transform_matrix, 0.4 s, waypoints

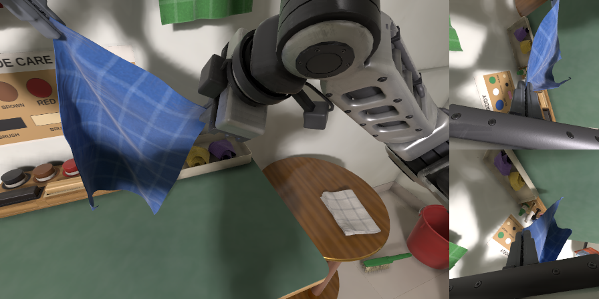R 424 -43 1109, 67 34 -66, -74 27 -62, 2. L 465 145 1227, 50 -27 -82, -74 36 -57, 2. Base. Head -10 37. Camera 126 -15 1265, 79 -14 -60, -17 -99 0
right matrix: 0.028 -0.738 0.675 0.424 -0.900 0.275 0.337 -0.043 -0.434 -0.617 -0.657 1.109; gripper: 0.002
left matrix: -0.451 -0.742 0.497 0.465 -0.892 0.361 -0.271 0.145 0.022 -0.565 -0.825 1.227; gripper: 0.002
base: 0.000 0.000 0.000
head: -0.173 0.645

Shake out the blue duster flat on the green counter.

right matrix: 0.070 -0.757 0.650 0.433 -0.959 0.129 0.254 -0.068 -0.276 -0.641 -0.716 1.139; gripper: 0.003
left matrix: -0.362 -0.800 0.478 0.451 -0.905 0.179 -0.386 0.144 0.224 -0.572 -0.789 1.221; gripper: 0.003
head: -0.173 0.643
